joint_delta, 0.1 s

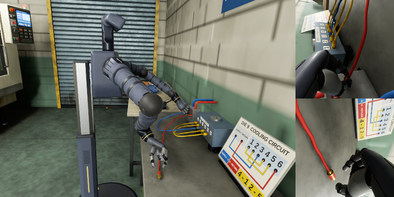R joints 52 65 -123 125 0 -104 96, 256 -435 901, -22 -68 -70, 95 -31 1, 19, tips 15 23 125, 15 71 125, 7 44 74, -10 40 66, -22 39 59. L joints 74 27 -112 59 -16 22 38, 680 105 940, 65 -13 -75, 19 98 0, 0, tips 17 -37 123, 19 -55 125, 6 -44 66, -10 -41 58, -21 -40 53. Torso joints 847. Base. Camera -16 -1165 1459, 26 93 -27, 97 -26 3

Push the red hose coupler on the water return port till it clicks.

R504499503495506506494499t500500500i500500500m499500500r500500500l500500500 L490477512449503520491500t500481493i502520491m500500498r500499499l500499498 B500500500
